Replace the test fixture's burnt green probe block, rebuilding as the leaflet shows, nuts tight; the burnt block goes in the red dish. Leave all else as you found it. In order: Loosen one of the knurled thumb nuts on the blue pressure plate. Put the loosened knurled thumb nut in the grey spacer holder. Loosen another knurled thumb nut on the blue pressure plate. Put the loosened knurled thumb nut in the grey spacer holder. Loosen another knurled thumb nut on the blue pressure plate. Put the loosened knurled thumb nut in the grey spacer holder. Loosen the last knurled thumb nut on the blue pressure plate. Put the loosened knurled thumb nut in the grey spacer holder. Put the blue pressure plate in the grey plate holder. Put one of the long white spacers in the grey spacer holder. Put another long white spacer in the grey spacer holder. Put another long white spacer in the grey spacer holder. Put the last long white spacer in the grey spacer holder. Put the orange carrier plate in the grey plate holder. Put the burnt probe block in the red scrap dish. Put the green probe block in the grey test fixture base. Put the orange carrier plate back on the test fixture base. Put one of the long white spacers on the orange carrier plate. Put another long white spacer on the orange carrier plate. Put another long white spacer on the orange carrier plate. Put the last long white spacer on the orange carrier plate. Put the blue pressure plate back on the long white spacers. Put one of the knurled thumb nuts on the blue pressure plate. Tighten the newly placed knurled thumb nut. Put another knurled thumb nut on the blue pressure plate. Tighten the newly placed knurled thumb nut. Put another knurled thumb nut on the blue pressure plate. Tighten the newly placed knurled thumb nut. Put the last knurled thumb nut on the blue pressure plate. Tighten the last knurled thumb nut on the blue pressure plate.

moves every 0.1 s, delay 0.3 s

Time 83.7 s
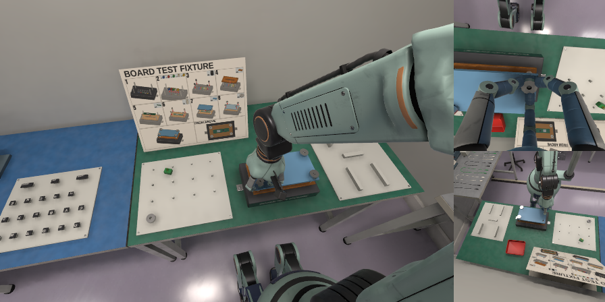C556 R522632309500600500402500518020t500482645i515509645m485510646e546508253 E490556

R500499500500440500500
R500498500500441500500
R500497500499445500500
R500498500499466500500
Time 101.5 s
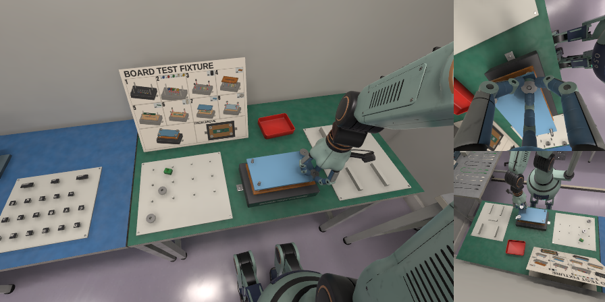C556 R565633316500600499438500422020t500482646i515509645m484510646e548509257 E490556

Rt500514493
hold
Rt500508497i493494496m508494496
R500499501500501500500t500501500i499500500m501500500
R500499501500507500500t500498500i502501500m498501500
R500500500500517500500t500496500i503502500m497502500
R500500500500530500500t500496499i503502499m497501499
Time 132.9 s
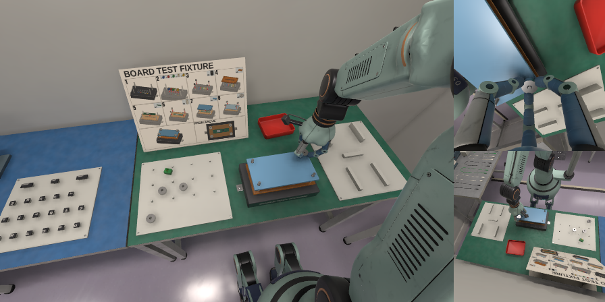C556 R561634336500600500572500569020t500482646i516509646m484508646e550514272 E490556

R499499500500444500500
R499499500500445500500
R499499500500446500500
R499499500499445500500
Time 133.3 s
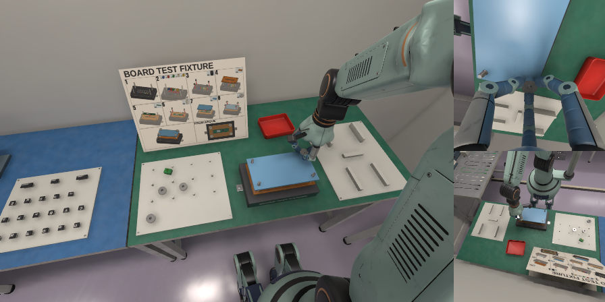C556 R561634336500600500488500599020t500482646i516509646m484508646e550514271 E490556

R500499499499445500500
R500499499500445501500
R500499499500445501500
R500499499500445500500
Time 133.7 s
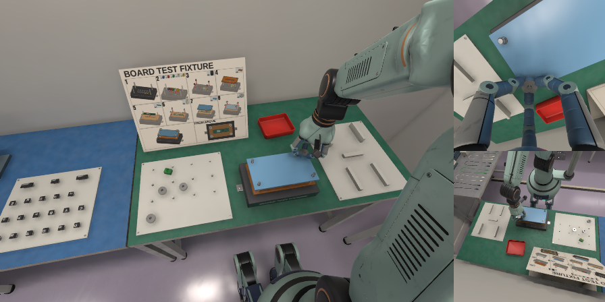C556 R561634336500600500425500566020t500482646i516509646m485508646e550514271 E490556

R500499499500445500500
R500499499500445500500
R501499499500446500500i475483482m527490483
R501499500500448500500
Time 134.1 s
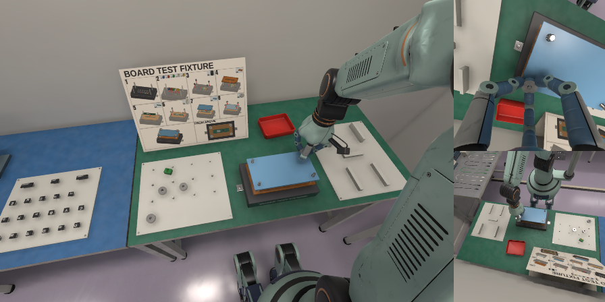C556 R561633336500600500402500479020t500482646i516509646m485508646e550514271 E490556

R501499500500468500500
hold
hold
R501499500500500500500
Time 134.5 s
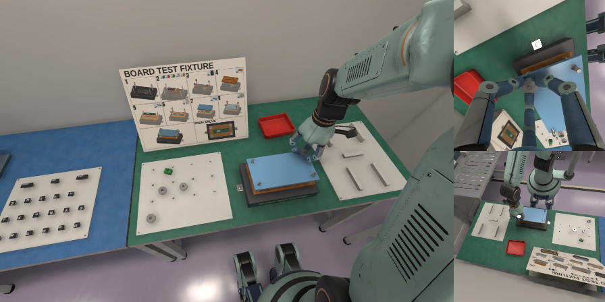C556 R561633336500600500443500418020t500482646i516509646m485509646e550514271 E490556

hold
hold
R501499500500502500500t500514493i480487488m520491488
R501499500500504500500t500505498i493495497m507497497
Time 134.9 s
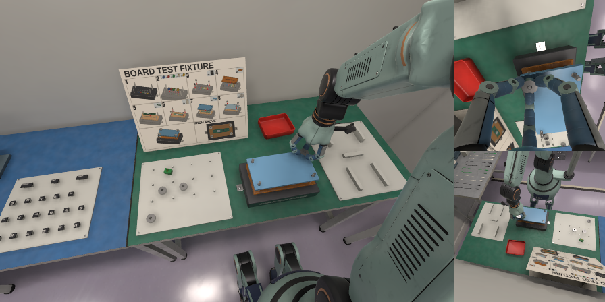C556 R561633336500600500447500415020t500482646i516509646m485509646e550514271 E490556

R501499500500513500500t500499500i501500500m499500500
R501499500500524500500t500497500i502502500m497501500
R501500499500539499500t500495500i504502500m496502500
R501500499500551499500t500494500i504503500m494503500
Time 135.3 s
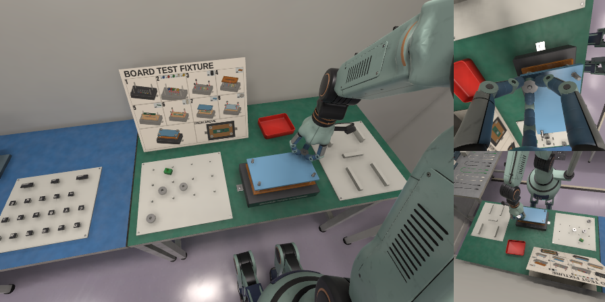C556 R561633336500600500444500417022t500481646i517509647m485510646e550514271 E490556

R500500500500556500500
R500500500500557500500t500498500
R500500500500556500500
R500500500500557500500
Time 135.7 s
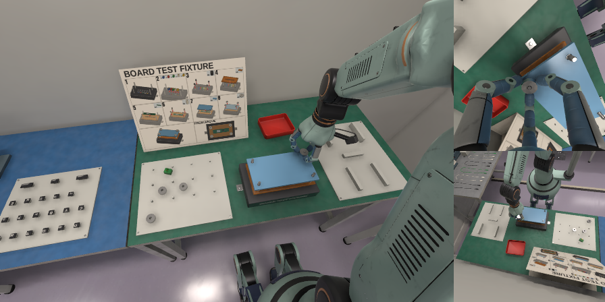C556 R561633336500600500410500457031t500476646i521511647m481512646e550513271 E490556

R500500500499557499500
R500500500499557499500
R500500500500557500500
R500500500501557500500
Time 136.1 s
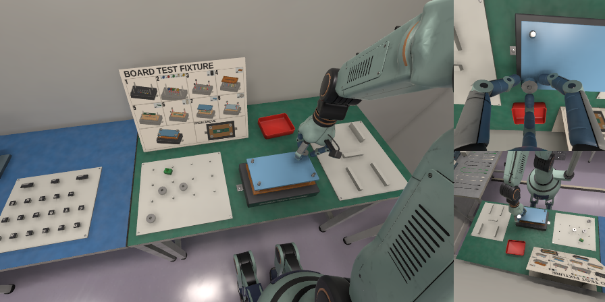C556 R561633336500600500409500540036t500474646i523513647m477513647e550513271 E490556

R500500500500558500500
R500500500500557500500
R500500500500557499500
R500500500500557499500
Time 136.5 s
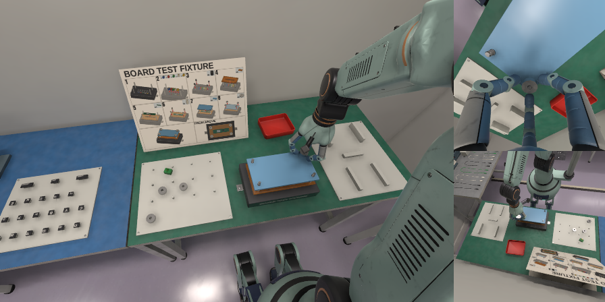C556 R561633336500600500471500596036t500474646i523513647m477513647e550513271 E490556

R500500500500556500500
R500500500500557500500
R500500500500557500500
R500500500500557499500
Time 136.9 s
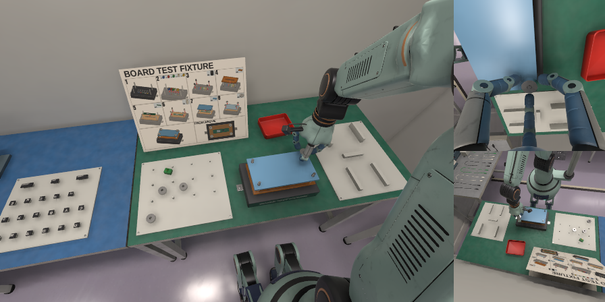C556 R561633336500600500563500578036t500474646i523513647m477513647e550514271 E490556

R500500500500557499500
R500500500500557500500
R500500500500556500500
R500500500500556499500
